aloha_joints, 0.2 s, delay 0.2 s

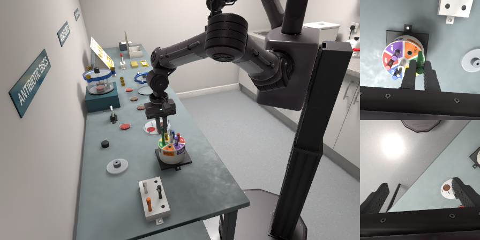R joints 147 19 -104 104 -84 53 171, 374 -38 394, 0 0 -100, 0 100 0, 110. L joints -22 127 12 112 -64 26 84, 424 387 186, -1 0 -100, 71 71 0, 12. Torso joints 790. Base. Camera -9 1006 695, 42 -74 -53, -88 -47 -4
[-0.387, 2.211, 0.210, 1.954, -1.108, 0.445, 1.470, 0.11, 2.569, 0.336, -1.814, 1.824, -1.463, 0.930, 2.990, 1.00, 0.790, 0.000, 0.000, 0.000]

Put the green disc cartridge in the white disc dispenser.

[-0.520, 2.279, 0.323, 1.942, -1.045, 0.442, 1.579, 0.00, 2.570, 0.334, -1.811, 1.824, -1.463, 0.931, 2.994, 1.00, 0.790, 0.000, 0.000, 0.000]
